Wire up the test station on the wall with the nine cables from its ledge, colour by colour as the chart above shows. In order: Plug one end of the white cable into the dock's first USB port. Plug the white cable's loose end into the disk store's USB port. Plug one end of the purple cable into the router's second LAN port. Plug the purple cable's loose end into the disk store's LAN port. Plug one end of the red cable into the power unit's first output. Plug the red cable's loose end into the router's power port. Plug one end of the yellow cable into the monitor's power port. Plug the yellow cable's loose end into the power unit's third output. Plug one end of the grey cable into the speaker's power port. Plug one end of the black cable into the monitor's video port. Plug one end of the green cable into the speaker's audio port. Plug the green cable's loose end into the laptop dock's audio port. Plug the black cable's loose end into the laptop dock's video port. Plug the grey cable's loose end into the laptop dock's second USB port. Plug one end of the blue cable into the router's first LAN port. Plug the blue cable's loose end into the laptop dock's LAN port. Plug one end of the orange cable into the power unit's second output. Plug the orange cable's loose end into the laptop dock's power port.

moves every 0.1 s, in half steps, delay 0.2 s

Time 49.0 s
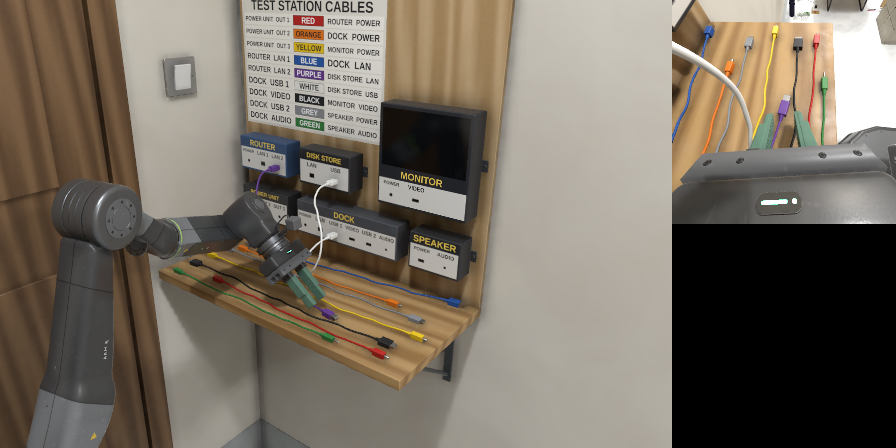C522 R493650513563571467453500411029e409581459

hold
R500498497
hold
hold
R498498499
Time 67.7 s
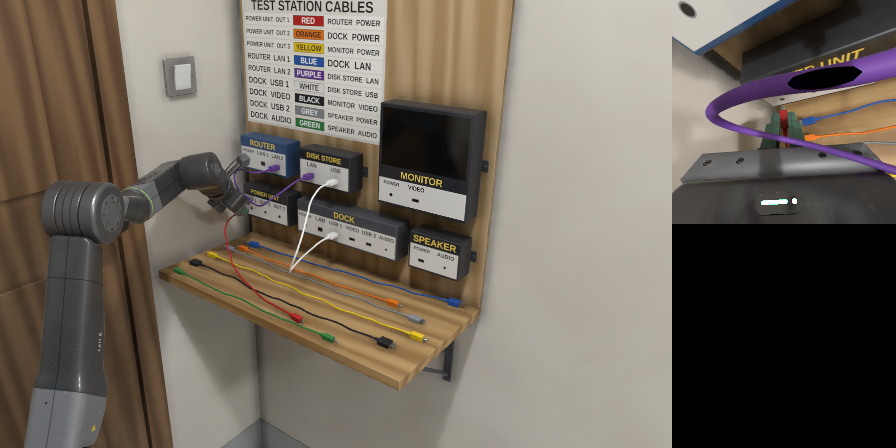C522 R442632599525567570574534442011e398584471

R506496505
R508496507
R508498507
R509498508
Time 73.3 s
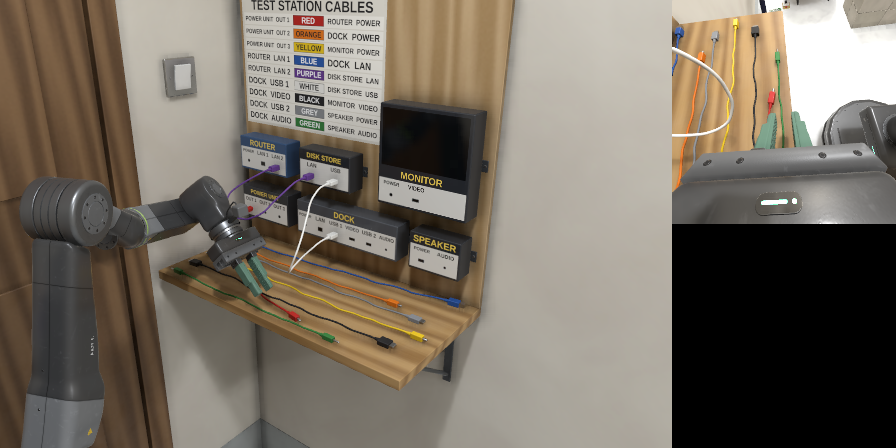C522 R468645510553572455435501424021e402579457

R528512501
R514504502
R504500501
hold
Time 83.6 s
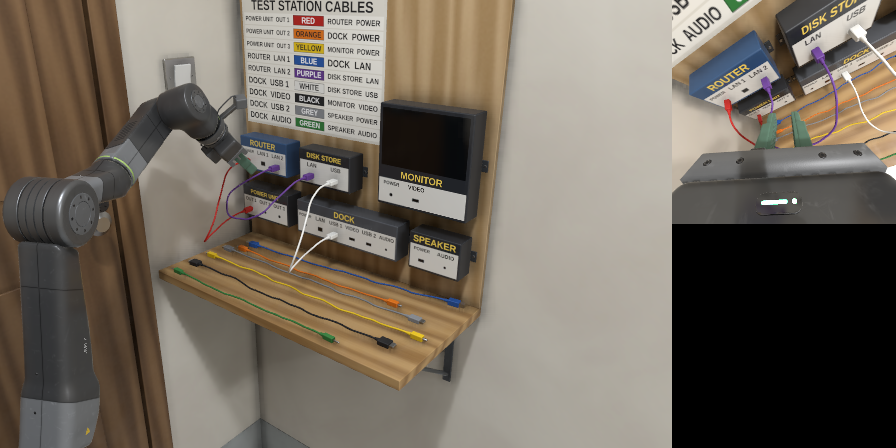C522 R455593561546570554552528419021e396575445

R538500390491528498500
R535506393491528498500
R533516398493528499500
R529532403493528499500
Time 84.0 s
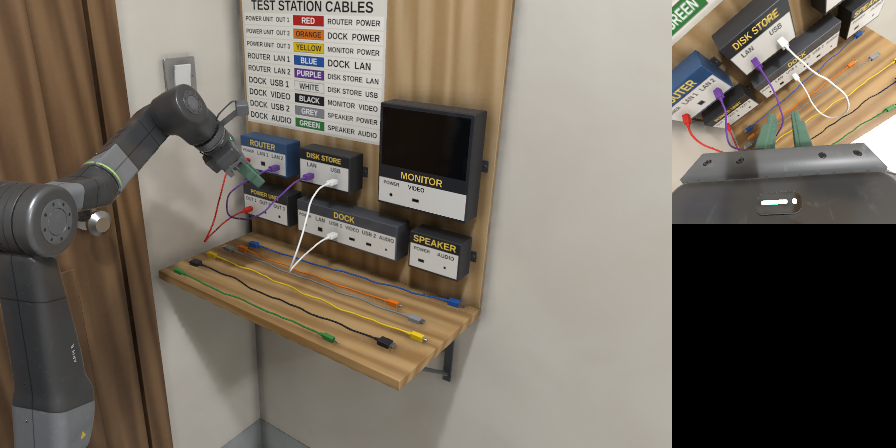C522 R463593537556573539534523409021e393573431

R524556415493526499500
R522574426493526499500
R527584439493526499500
R536588452491526498500
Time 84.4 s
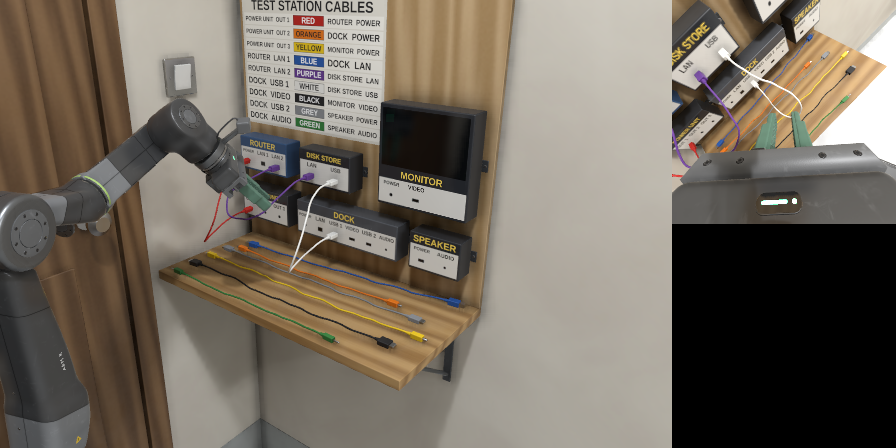C522 R468601519563573526518519403021e391572423

R547588467491526498500
R560582480493526499500
R571570488493526499500
R584558488493526499500
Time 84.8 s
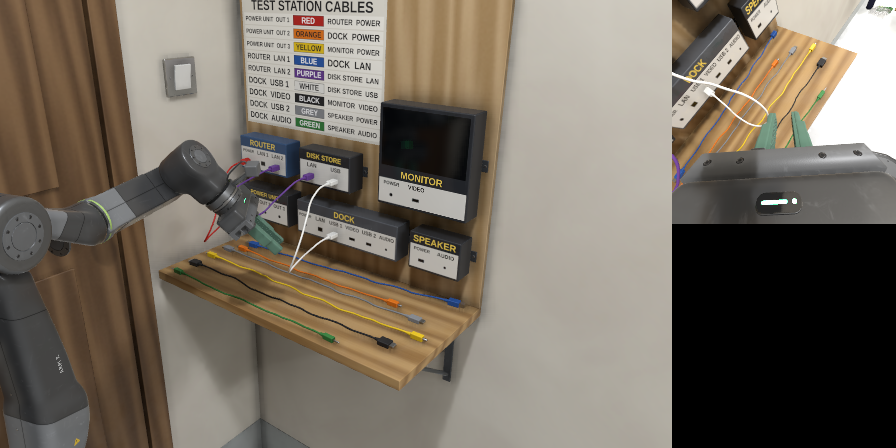C522 R477622508567574507497513401021e393573427

R593542485493526499500
R599532480494526498500
R602526477494526498500
R602524474494526498500
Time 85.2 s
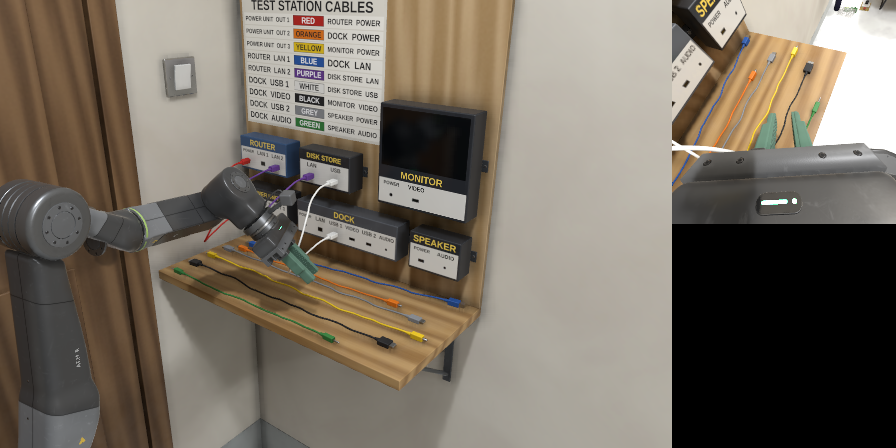C522 R493632506567574492480508402021e400574438

R602524474494526498500
R600526473494524498500
R594528471494522498500
R584532470494516498500
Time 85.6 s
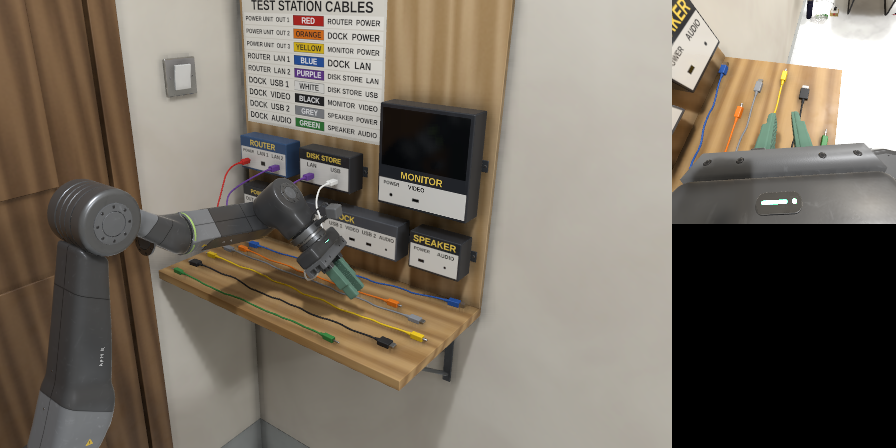C522 R515638500565572476461504408021e414579451

R569532470496510499500
R551528472
R531518482
R515508492
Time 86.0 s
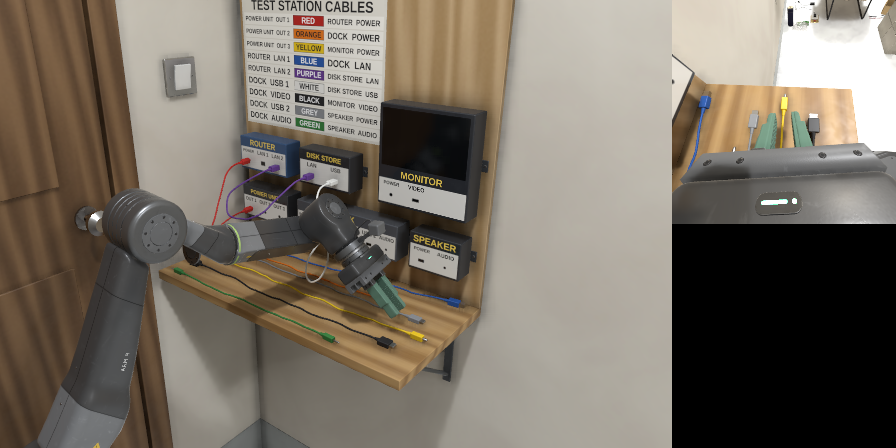C522 R534646494561571465450501414021e428586459

R504502495
hold
hold
hold
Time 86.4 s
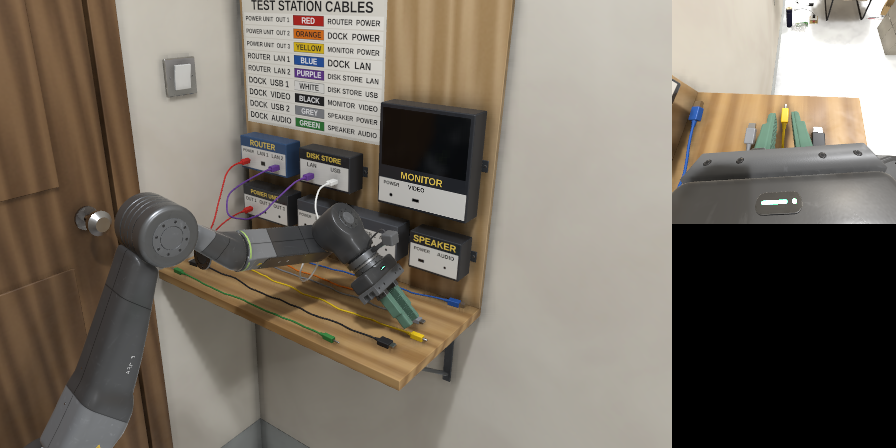C522 R539649491561571465450501414021e431587460

hold
R500502500
R503508497
R507516495
R508520494500498500500
R507520492
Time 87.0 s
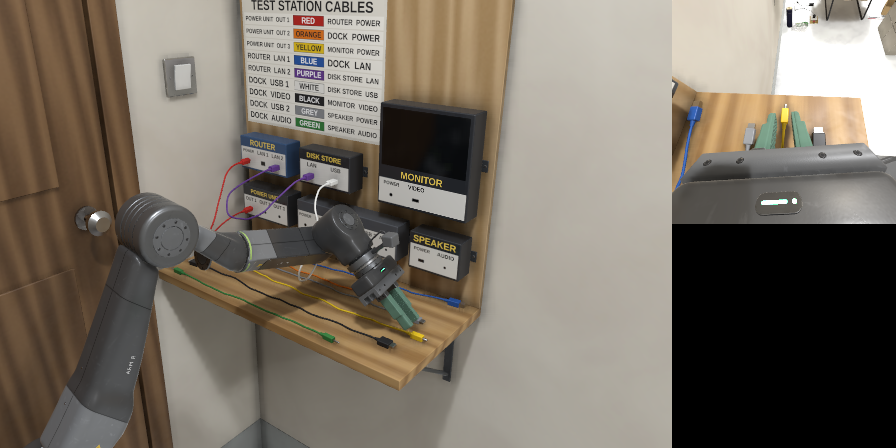C522 R539650491561571465450501414021e431587460

R505514494
R503508497
R501504498
hold
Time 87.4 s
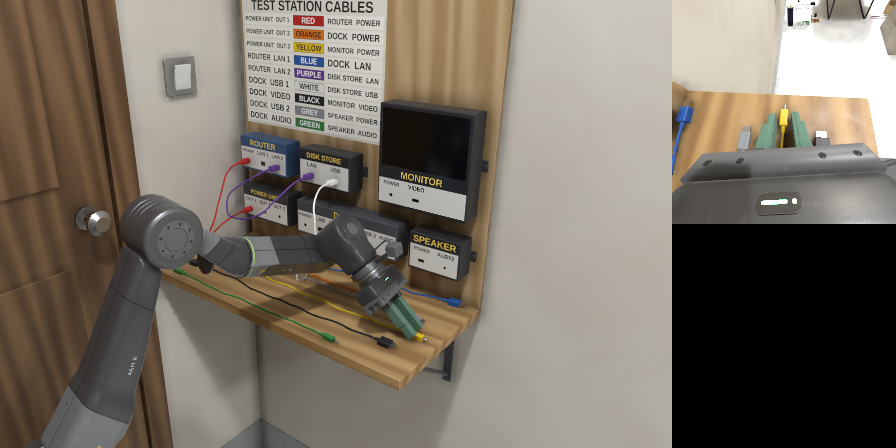C522 R541654490562571465450501413021e433588460

hold
R498498499500500500479
hold
hold
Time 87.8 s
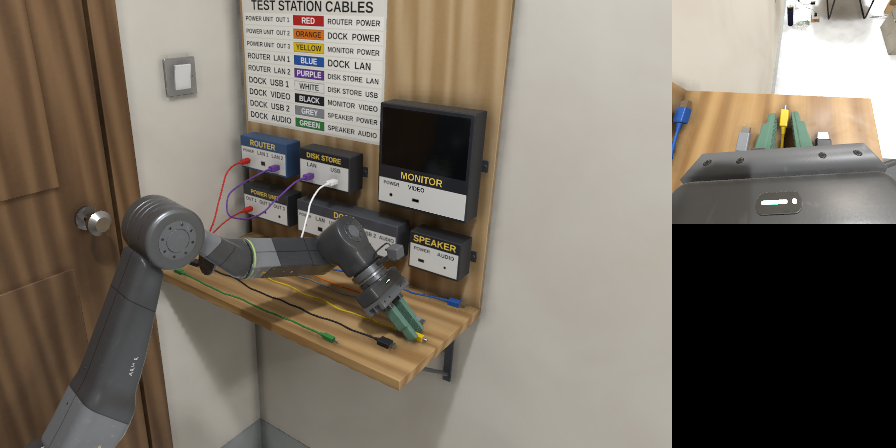C522 R541655490562571465450501413021e433588460

hold
hold
hold
hold
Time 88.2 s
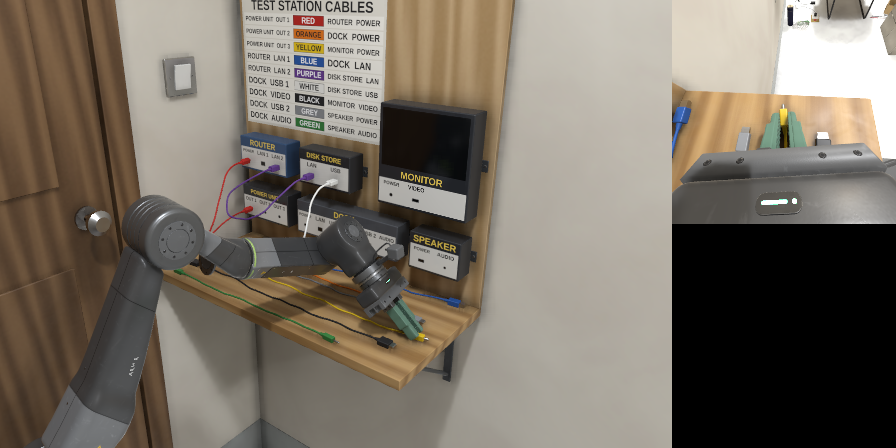C522 R541655489562571465450501413011e433588460

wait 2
R496486502500498500500
R493472502500496500500
R489454506500488500500
R486444509500480500500
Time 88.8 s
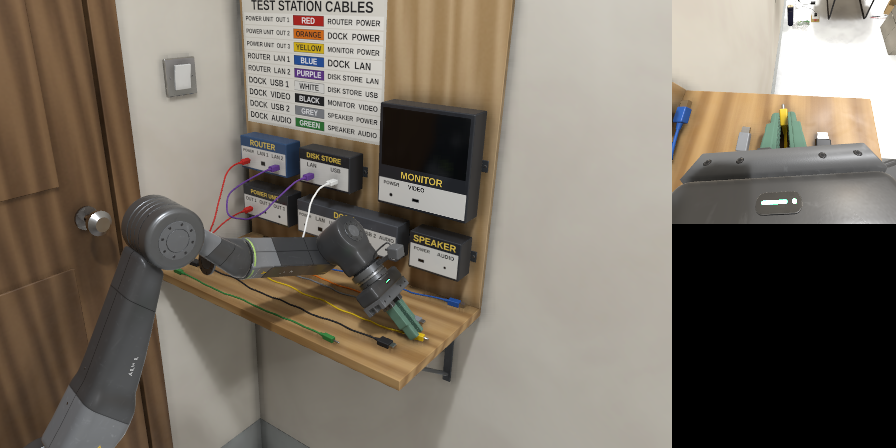C522 R541654490562571465451500413011e433588460

R485436511500472500500
R488436511500466500500
R488436511500464500500
R485436511500462500500
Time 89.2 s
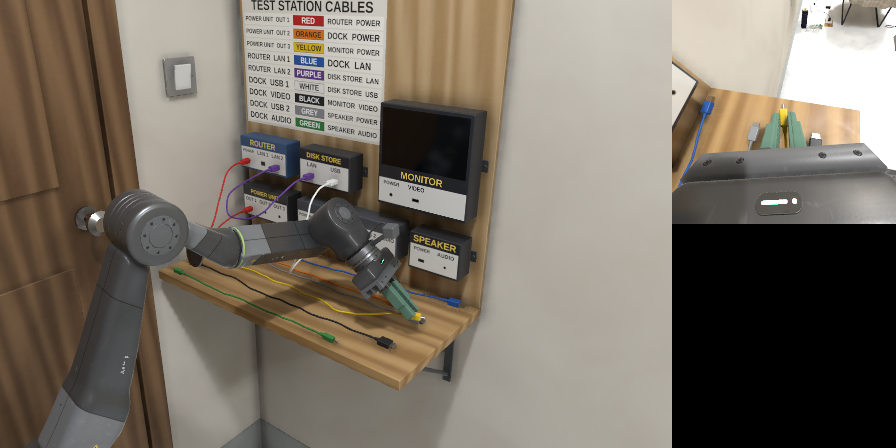C522 R538641492567571477467500406011e425583453

R485434511500462500500
R487434512500462500500
R486438517500462500500
R482442521501462498500
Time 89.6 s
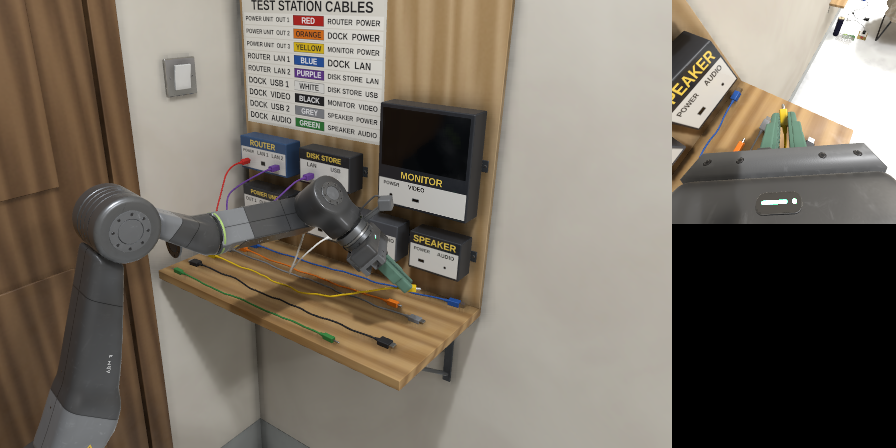C522 R536627495570571496494500400011e418578446

R478448528500462500500
R476450537500462500500
R476454543500462500500
R473456543500462500500
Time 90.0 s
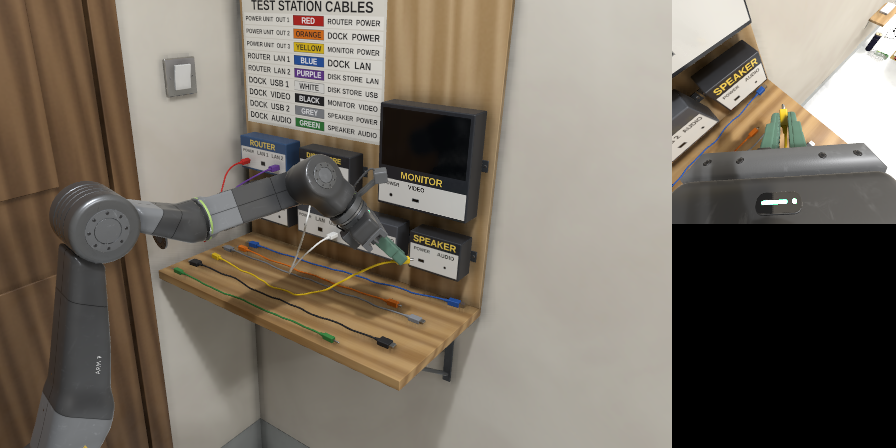C522 R533617499569571514519500402011e414577443

R473458543500462500500
R473456543500462500500
R476462548500462500500
R481468552500462500500
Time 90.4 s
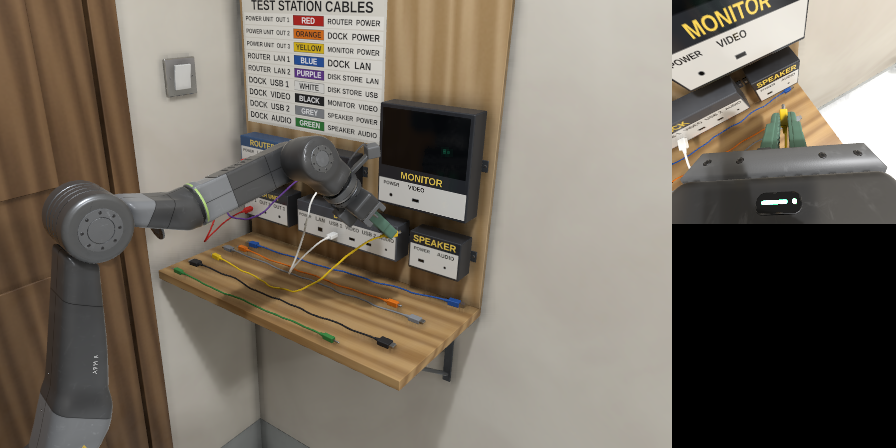C522 R527607509563571532546500411011e413576442

R484478558500464500500
R490484560502466501500
R498490560502474501500
R508492552500482500500
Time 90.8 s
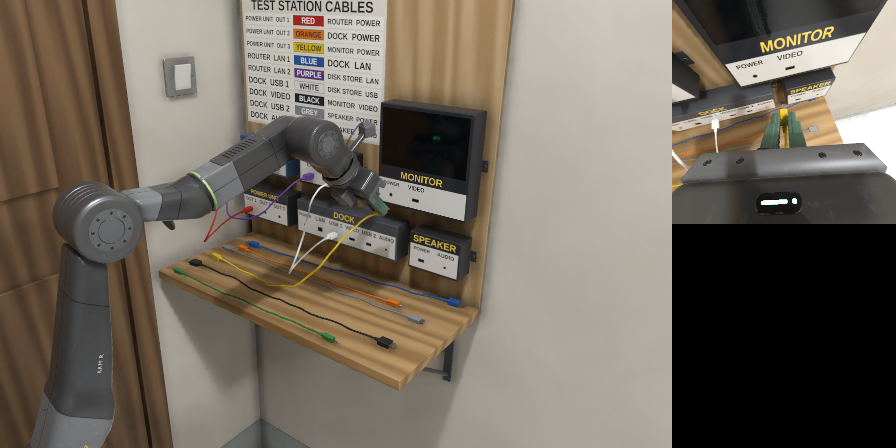C522 R524601520552571548569499427011e416578445

R510494538
R510496522
hold
R502498501
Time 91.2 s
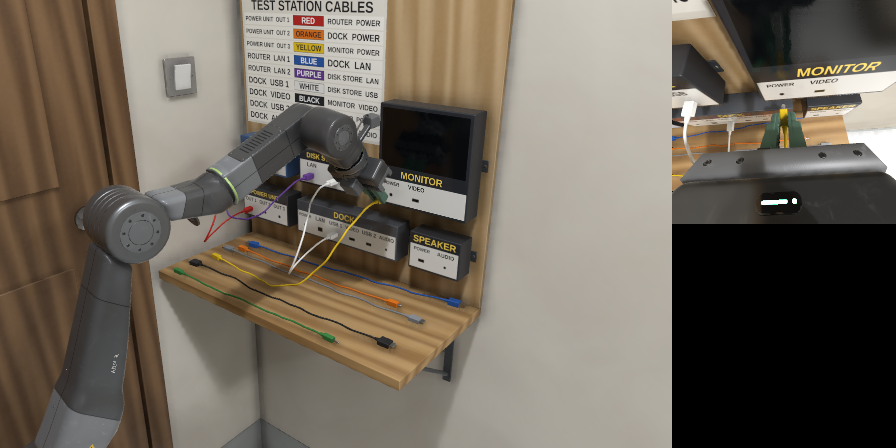C522 R525599532544571555578500438011e424582453

R498498499501498498500
hold
R500498497500500500500
hold
